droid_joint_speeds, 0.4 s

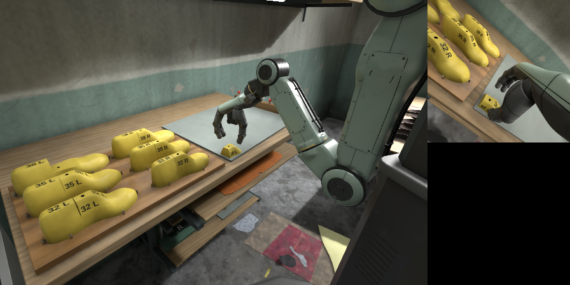R joints -22 -8 143 6 -100 -7, 397 169 80, -3 -2 -100, 85 53 -3, 58, tips 19 18 148, 31 95 150, 8 95 150, -13 48 79. Torso joints 662. Base. Camera -256 448 444, 83 -28 -48, -31 -95 2

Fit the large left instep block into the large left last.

[0.00, -0.02, -0.01, 0.00, 0.03, -0.01, 0.50, 0.000, 0.000, 0.000, 0.000, 0.000, 0.000, 0.000, 0.000, 0.000, 0.000, 0.000, 0.000, 0.000, 0.000, 0.000, 0.000]
